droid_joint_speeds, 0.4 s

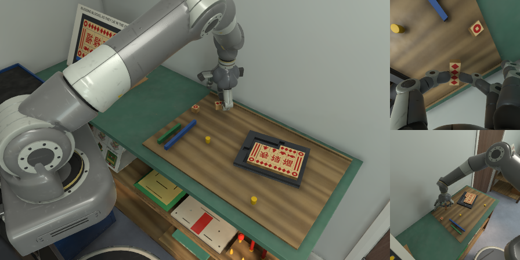R joints -3 63 33 76 -51 57 -43, 672 274 79, 2 6 -100, 32 95 6, 16, tips 0 -21 158, 30 108 169, 0 18 160, -30 108 169. Torso joints 838. Camera 124 -485 805, 36 64 -68, 87 -49 0

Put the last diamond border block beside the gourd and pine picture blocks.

[0.32, -0.13, -0.15, 0.18, 0.15, -0.15, 0.33, 0.99, 0.000, 0.000, 0.000, 0.000, 0.000, 0.000, 0.000, 0.000, 0.000, 0.000, 0.000, 0.000, 0.000]
